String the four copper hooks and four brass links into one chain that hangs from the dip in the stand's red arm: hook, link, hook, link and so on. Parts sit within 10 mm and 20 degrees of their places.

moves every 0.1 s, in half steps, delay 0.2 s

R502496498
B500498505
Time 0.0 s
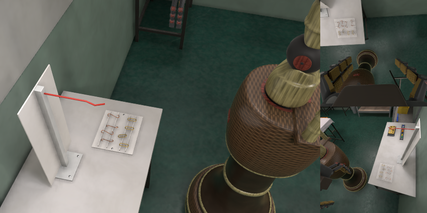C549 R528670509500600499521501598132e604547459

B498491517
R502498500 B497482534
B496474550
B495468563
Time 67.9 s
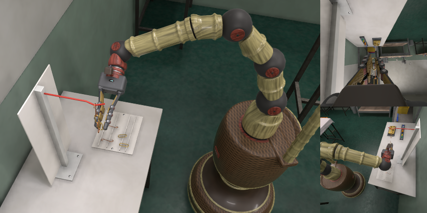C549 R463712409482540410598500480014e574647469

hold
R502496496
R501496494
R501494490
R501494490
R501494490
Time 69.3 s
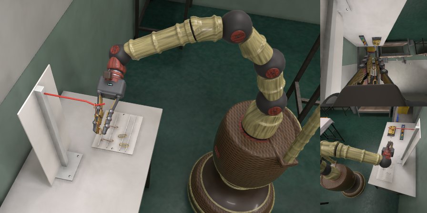C549 R462712404482541410598500480014e574647467

R502506498
R502506500
R502506500
R502504500
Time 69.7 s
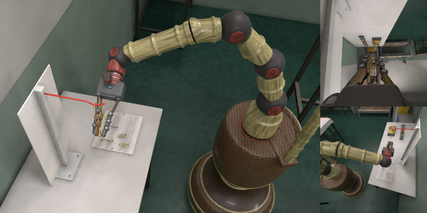C549 R462714403482540410598500480014e573648466

R502502502
R502500502
R502500502
R502502500
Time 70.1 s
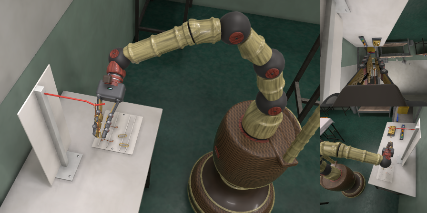C549 R462716403482540410598500480014e573648466

hold
R504502502
R502496502
hold
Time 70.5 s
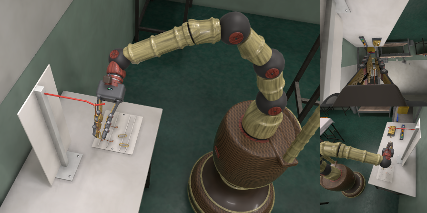C549 R462716403482540410598500480014e573649466

hold
hold
hold
hold
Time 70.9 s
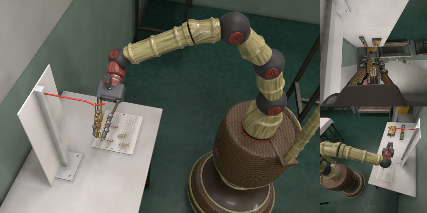C549 R462716403482540410598500480014e572649466

R504496500500500500510
R504496500500500500508
hold
hold
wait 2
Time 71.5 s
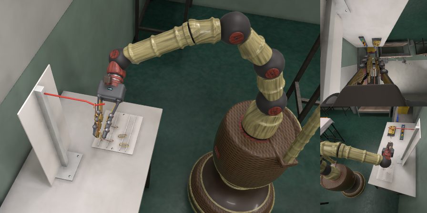C549 R462716403482541410598500480014e573648466

hold
hold
R502498502
hold
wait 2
